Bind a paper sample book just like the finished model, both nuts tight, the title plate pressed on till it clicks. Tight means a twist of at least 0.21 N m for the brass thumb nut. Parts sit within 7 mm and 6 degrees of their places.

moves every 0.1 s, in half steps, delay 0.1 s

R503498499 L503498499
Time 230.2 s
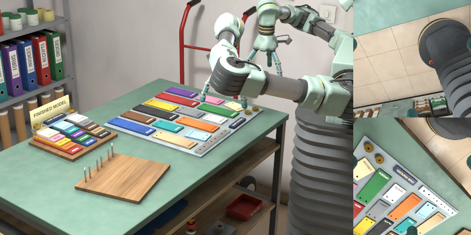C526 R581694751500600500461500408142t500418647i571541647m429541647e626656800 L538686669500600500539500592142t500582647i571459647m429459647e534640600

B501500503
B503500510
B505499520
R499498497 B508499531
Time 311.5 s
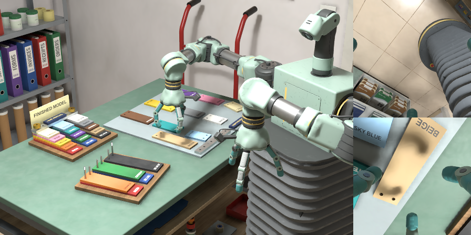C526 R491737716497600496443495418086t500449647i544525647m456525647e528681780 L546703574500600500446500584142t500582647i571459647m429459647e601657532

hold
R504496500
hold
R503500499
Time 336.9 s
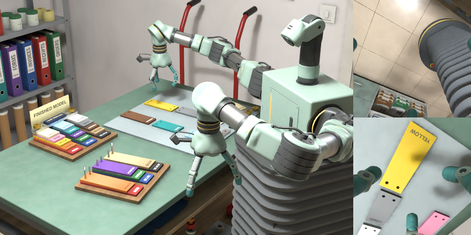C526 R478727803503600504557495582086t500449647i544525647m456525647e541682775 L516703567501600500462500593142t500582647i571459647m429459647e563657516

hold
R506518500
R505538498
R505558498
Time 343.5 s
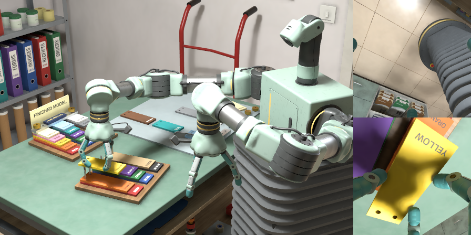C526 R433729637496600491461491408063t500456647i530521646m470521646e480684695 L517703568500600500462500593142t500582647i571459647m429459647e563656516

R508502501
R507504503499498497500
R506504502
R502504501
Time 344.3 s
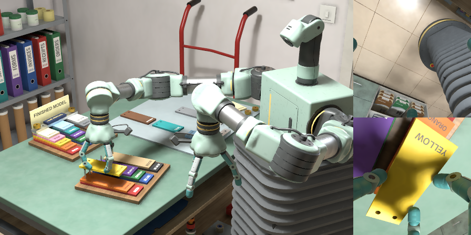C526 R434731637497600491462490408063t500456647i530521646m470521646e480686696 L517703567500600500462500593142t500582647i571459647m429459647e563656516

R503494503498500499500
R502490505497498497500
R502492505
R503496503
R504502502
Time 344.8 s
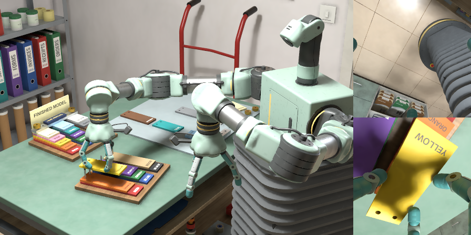C526 R434731638499599490462490408063t500456647i530521646m470521646e480685696 L517703567500600500462500593142t500582647i571459647m429459647e563656516

R504502502
hold
R504500502
hold
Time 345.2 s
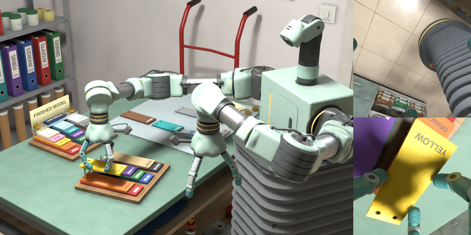C526 R434731638499599490462490408063t500456647i530521646m470521646e481686696 L517703567500600500462500593142t500582647i571459647m429459647e563656516

hold
hold
R500492500496502498500
R500488500495502496500
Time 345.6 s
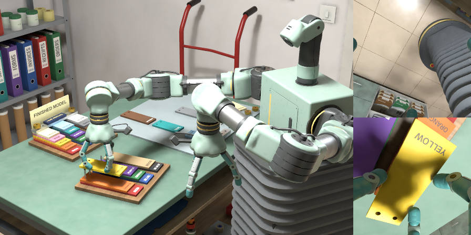C526 R434731638498599490462490408063t500456647i531521646m470521646e481686696 L517703567500600500462500593142t500582647i571459647m429459647e563656516

hold
R503494499
R503500499
R503504499
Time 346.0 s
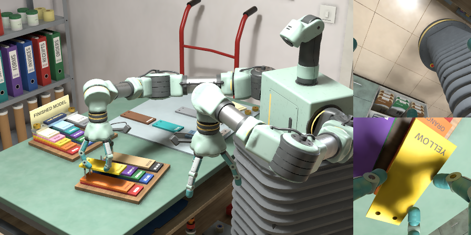C526 R434731638500599488461489408063t500456647i531521646m469521646e480686696 L517703568500600500462500593142t500582647i571459647m429459647e563656516

hold
hold
hold
R504500502
R504506502
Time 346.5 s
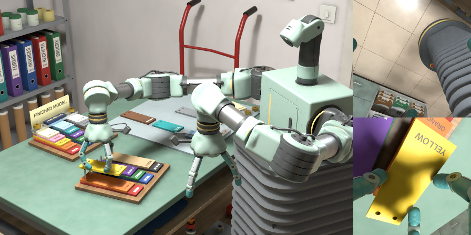C526 R433731637500599488461489408063t500456647i531521646m469521646e481686696 L517703567500600500462500593142t500582647i571459647m429459647e563656516

R502510501
R502510501
R502508501
R504506502
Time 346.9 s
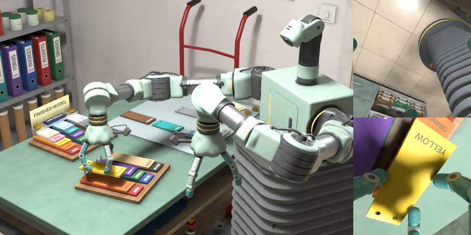C526 R433733637500599488461489408063t500456647i531521646m470521646e481687696 L517703567500600500462500593142t500582647i571459647m429459647e563656516

hold
hold
hold
R502508501
R502520501
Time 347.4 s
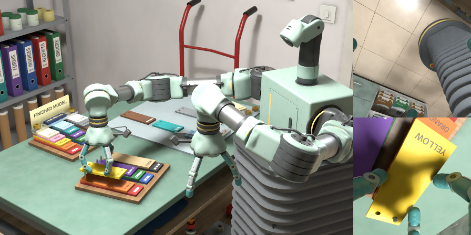C526 R433734638500599488461489408063t500456647i531521646m469521646e481688696 L517703568500600500462500593142t500582647i571459647m429459647e563656516

R502532501
R504534500
R504526500
R504516500m500497500
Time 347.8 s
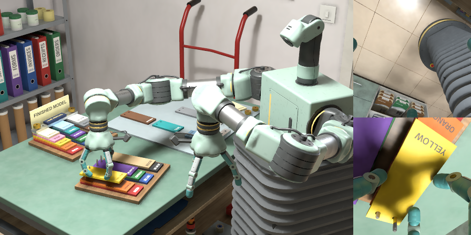C526 R433740638500599488461489408063t500456647i531521646m469521646e481692696 L517703567500600500462500593142t500582647i571459647m429459647e563656516

R502508501t500503500i503498501m497498501
R502504501t500499500i508501501m492501501
Rt500495500i511503501m489503501
Rt500494500i509504500m491503500
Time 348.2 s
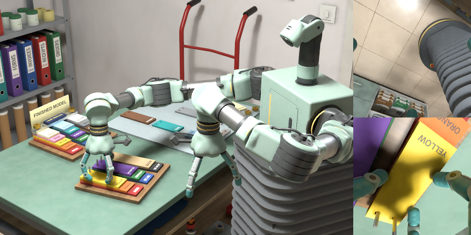C526 R433742637500599488461489408069t500456647i535521647m465522647e481693696 L517703567500600500462500593142t500582647i571459647m429459647e563656516

Ri505503500
Rt500499500
hold
R504492502
R504470502
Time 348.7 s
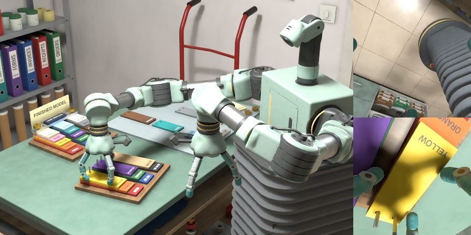C526 R433742638500599488461489408082t500451647i542524647m458525647e481693696 L517703567500600500462500593142t500582647i571459647m429459647e563656516

R504444502
R504418506
R507412520
R511428561500502500500
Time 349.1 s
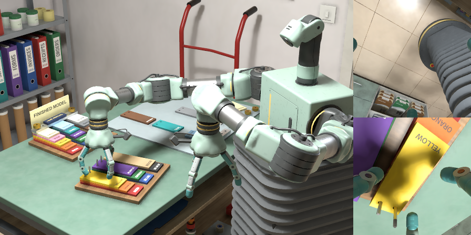C526 R434733638500599488462489408082t500451647i542524647m458525647e481686697 L517703567501600500462500593142t500582647i571459647m429459647e563656516

R517452605502504501500
R523478642502506501500
R523490655502508501500
R524498660503508499500
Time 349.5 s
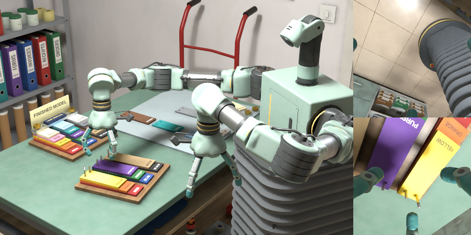C526 R436725656499599488459489409082t500451647i542524647m458525647e484683717 L517703567500600500462500593142t500582647i571459647m429459647e563656516

R524498658503508499500t500499500i501501500m499500500
R525498656503508499500
R525498656504508500500
R525498656504508500500
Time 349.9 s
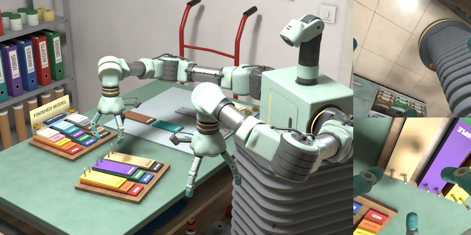C526 R440725684498599490455490411083t500450647i543525647m457525647e494683738 L517703568500600500462500593142t500582647i571459647m429459647e563656516

R525498656504508500500t500499500i501500500m499501500
R525496656502508501500
R525496656502508501500
R525496656504508500500
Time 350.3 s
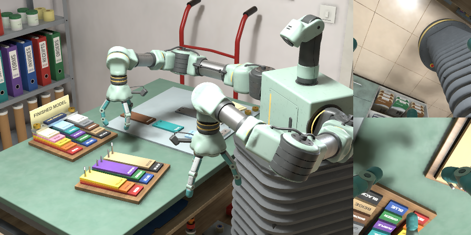C526 R444725712498600491451491414084t500450647i543525647m456525647e507682753 L517703568500600500462500593142t500582647i571459647m429459647e563656516

R523498655504506500500i501501500
R523498655504508500500
R523498655504508502500
R526496654504508502500
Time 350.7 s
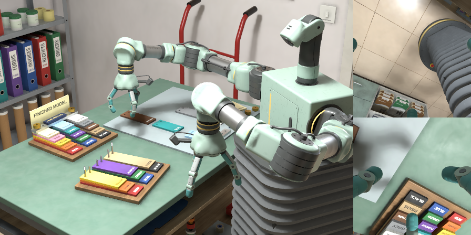C526 R448725739497600493447493416085t500450647i544525647m456525647e518681763 L517703568500600500462500593142t500582647i571459647m429459647e563656516

R526502650504506502500t500499500
R522524622504506500500
R515550589
R507568544
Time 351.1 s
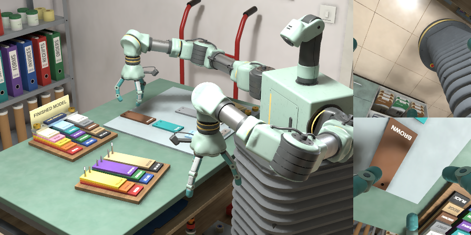C526 R452728764497600495443494418086t500449647i544526647m456525647e524681767 L517703568500600500462500593142t500582647i571459647m429459647e563657516

R503568519
R504546502
hold
R503502497499502502500
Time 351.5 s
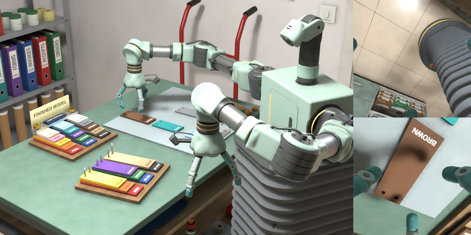C526 R452739768497600496443495418086t500449647i544526647m456525647e525682768 L517703568501600500462500593142t500582647i571459647m429459647e563657516

hold
hold
R502518501
R503538499500498500500
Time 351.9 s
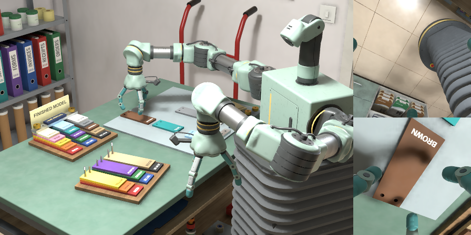C526 R452739768497600495442494418086t500449647i544526647m456525647e525682768 L517703568500600500462500593142t500582647i571459647m429459647e563657516

R503552499
R501546498
R501530498
R503516499
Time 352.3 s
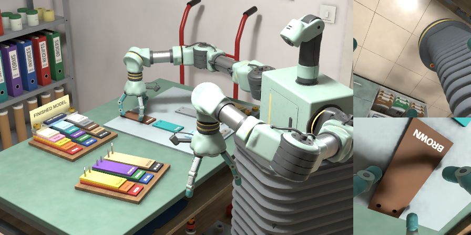C526 R452748768497600495443494418086t500449647i544526647m456525647e524684767 L517703568501600500462500593142t500582647i571459647m429459647e563657516

hold
hold
hold
Rt500509500i493496500m507496500
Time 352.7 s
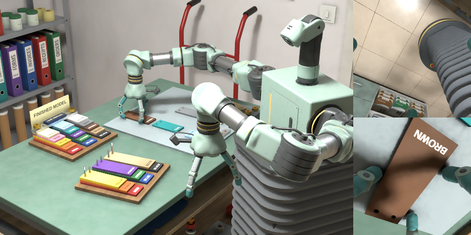C526 R452749768497600496443495418086t500449646i544526647m456525647e524684767 L517703568500600500462500593142t500582647i571459647m429459647e563656516

Rt500512500i490494500m510494500
Rt500512500i490494500m510494500
R502500496t500501500i498499500m501500500
Rt500503499i497497499m503498499
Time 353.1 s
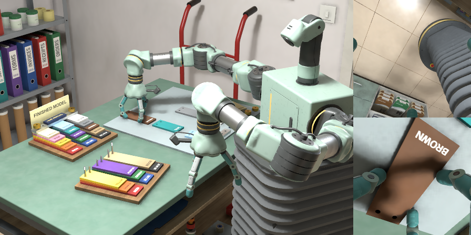C526 R452749768497600496443495418071t500454647i536522647m464522647e524684767 L517703568500600500462500593142t500582647i571459647m429459647e563657516

Rt500507499i493495498m507495498
Rt500509499i492494498m508494498
Rt500511499i492494499m508494499
Rt500511499i494495499
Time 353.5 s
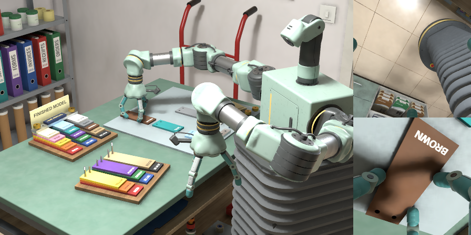C526 R452749768497600496443495418064t500454646i531520645m469520645e524684767 L517703568500600500462500593142t500582647i571459647m429459647e563657516

Rm505495499
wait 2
R501496498i497496499m503496499
R502486496t500509499i498496500m502496500
R502464496t500508499i499496500m501496500
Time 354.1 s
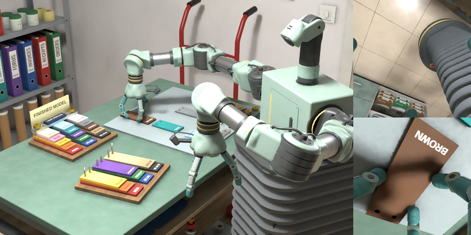C526 R452749768497600495443494418062t500455647i530520645m470520645e524684767 L517703568500600500462500593142t500582647i571459647m429459647e563657516

R503440497i500496500m501496500
R504420500t500507499m500496499
R505412498
R502410486
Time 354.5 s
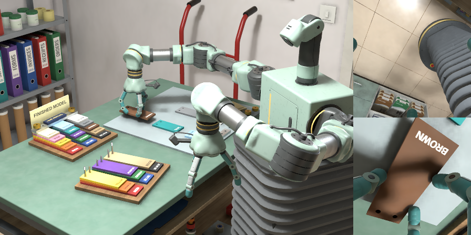C526 R452739768497600495443494418062t500455647i530521646m471521646e525682768 L517703568501600500462500593142t500582647i571459647m429459647e563657516

R501414466500498500500i500497500m500497500
R498436423500496500500
R498462386500492500500t500506499
R498484356500490500500i501497499
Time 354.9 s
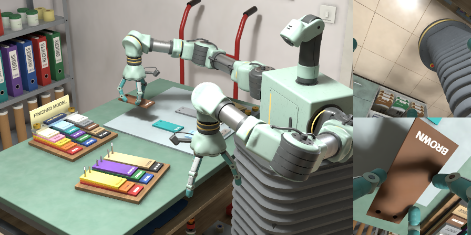C526 R452726761496600495444494417062t500455647i530521646m470521646e523681766 L517703568500600500462500593142t500582647i571459647m429459647e563656516

R497492347497490501500
R498496345497492501500
R498496345497492501500e447502460 Le497500503
R497498347497490501500
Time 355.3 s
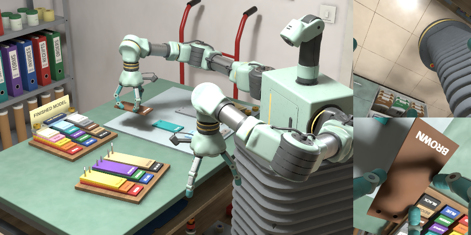C526 R451725734496600494449493414062t500455647i530521645m470521646e516682762 L517703568501600500462500593142t500582647i571459647m429459647e563656516

R497496347497490501500
R497496347497490501500
R498496345497490501500
R497496347497490501500
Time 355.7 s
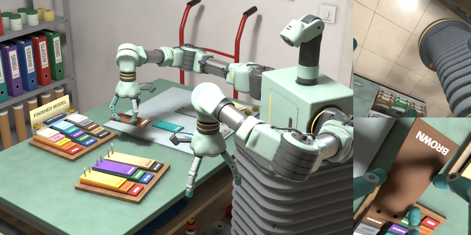C526 R449725707496600493454492411062t500456647i530521645m470521646e505683752 L517703568501600500462500593142t500582647i571459647m429459647e563656516

R499496348497490501500
R499498358497492501500
R499504374497492501500
R499518415
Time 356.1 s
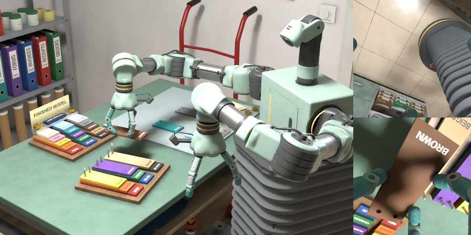C526 R449725681496600492459491409062t500456647i530521645m470521646e494684737 L517703568501600500462500593142t500582647i571459647m429459647e563656516

R502528455
R503524488
hold
hold
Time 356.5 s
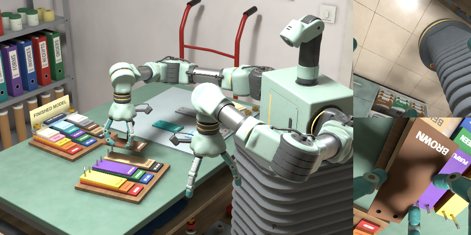C526 R448730673496600491461491409062t500456647i530521645m471521646e492687733 L517703568501600500462500593142t500582647i571459647m429459647e563656516

hold
hold
hold
R504500502
